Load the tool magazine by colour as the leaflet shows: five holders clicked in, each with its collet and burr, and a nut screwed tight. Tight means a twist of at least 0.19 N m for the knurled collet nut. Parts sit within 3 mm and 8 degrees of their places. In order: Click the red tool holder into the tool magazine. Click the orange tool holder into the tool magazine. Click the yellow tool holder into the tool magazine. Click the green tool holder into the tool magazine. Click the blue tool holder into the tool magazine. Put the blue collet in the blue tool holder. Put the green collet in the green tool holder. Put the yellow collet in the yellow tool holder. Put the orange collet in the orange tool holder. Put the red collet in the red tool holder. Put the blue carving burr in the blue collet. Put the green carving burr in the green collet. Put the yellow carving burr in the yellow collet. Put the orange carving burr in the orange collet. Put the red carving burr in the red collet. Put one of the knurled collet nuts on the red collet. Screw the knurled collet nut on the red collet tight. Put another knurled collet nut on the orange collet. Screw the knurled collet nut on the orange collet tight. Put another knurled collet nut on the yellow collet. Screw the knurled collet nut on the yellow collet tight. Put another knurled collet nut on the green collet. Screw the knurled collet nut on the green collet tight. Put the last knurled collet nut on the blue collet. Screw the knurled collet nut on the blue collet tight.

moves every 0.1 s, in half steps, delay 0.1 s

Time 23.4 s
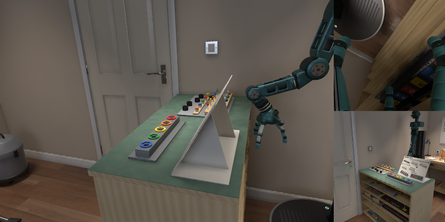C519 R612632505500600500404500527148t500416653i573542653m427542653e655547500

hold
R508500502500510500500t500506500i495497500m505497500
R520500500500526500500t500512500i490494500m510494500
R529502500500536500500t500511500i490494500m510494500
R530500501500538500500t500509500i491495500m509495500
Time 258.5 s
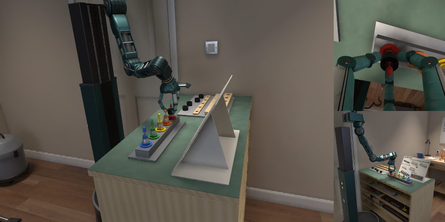C519 R500594528500600500441500419035t500474652i522513652m478513652e452543568

R500500500500506500500t500503501i500500501m499500500
R500502500500546500500t500503499i494497498m507496498
R500502500499588502500t500513494i481489490m520489490
R500500500500610500500t500519490i475486485m527485484
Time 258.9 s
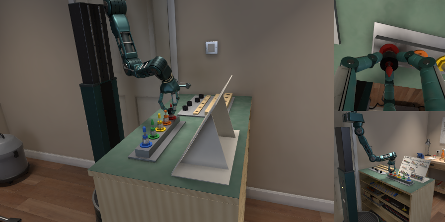C519 R500594528500600500431500428031t500476653i520512653m479512653e451544569

R500500500498614499500
R500498500498614499500t500517492i478488487m524486486
R502498501498612499500t500516493i479488488m523487487
R502498501498606499500
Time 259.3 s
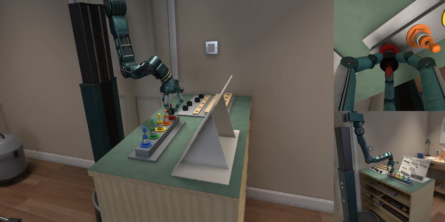C519 R499594528499600501400499501028t500478652i519511652m481511652e444548580

R502498501498594499500
R502498501498558499500i480488488m522487487
Rt500515492
Rt500515493
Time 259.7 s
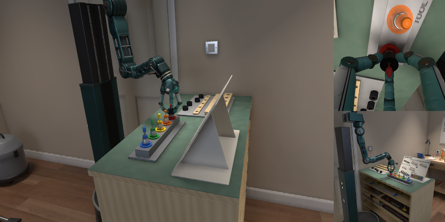C519 R499594528500600500420500560028t500478652i519511652m481511652e442549586

R502498501500500500500i480489489
Rt500516493i479488488m523487487
hold
Rt500512495i484491492m518490491
Rt500504498i494497497m506496497
R502496501t500499500i501500500m499500500
Rt500499500
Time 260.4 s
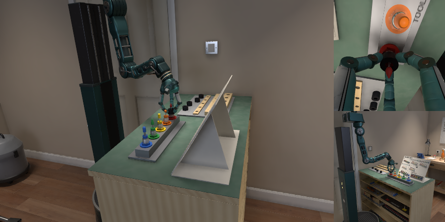C519 R499594528500600500421500562029t500477652i520511652m480511652e442549586

R500496500500492500500t500498500i501501500m499501500
R500498500502454501500t500498500i501501500m498501500
R500500500501412503500t500497500i502501500m497502500
R498500499500390500500t500499500i502501499
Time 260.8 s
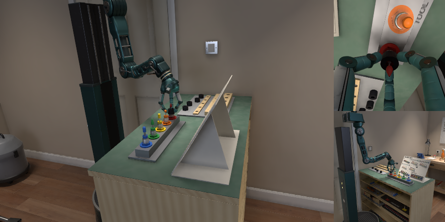C519 R500593528500600500414500551034t500475652i522513653m478512653e442549585

R501500498501386498500
R501500498501384498500t500499500i502501500m499501500
R500500500500386500500
R500500500502394501500t500498501
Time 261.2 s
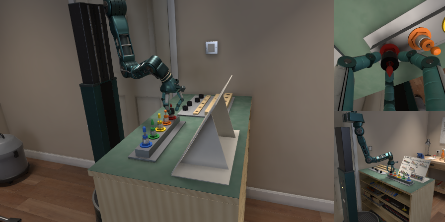C519 R500593528500600500404500471038t500473652i524514652m476514653e446547577

R500498500502406501500
R500498500502442501500m499500500
Rt500499500
hold
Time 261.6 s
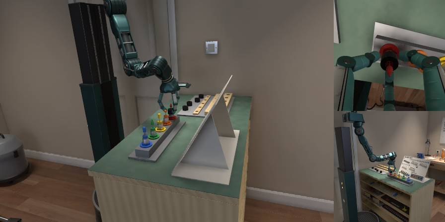C519 R500593528500600499440500420041t500471653i525514652m475514653e452543568

R500500500500500500500
R500500500
hold
Rt500503500i498499500m503498500
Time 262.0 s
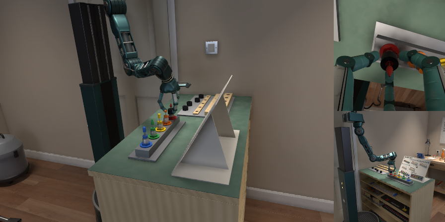C519 R500593528500600500442500419042t500471653i525514652m475515653e452543568

R500502500t500505500i496498500m505497500
Rt500505500
R500502500t500505500i496498500m504497500
R500502500t500503499i497498499m504498498
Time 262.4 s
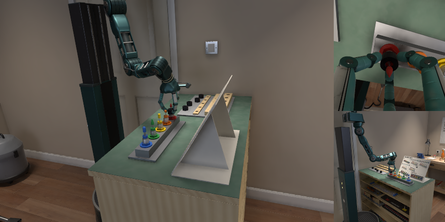C519 R500593528500600500441500419033t500475653i522512652m479512653e452543568

Rt500509496i489494495m512493494
R500502500500508500500t500514493i483490490m519489489
R500502500500546500500t500513494i484491492m517490491
R500500500500588500500m517490491
R500500500500610500500t500515493i482490490m520488489
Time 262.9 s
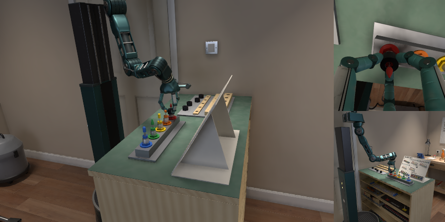C519 R500594528500600500431500427028t500478652i519511651m480511652e451544569

R500500500500614500500t500517492i478488488m523486487
R500500500498614499500t500520490i476486485m526485484
R500500500498612499500i475486484m527484483
R499500502498606499500i475486485
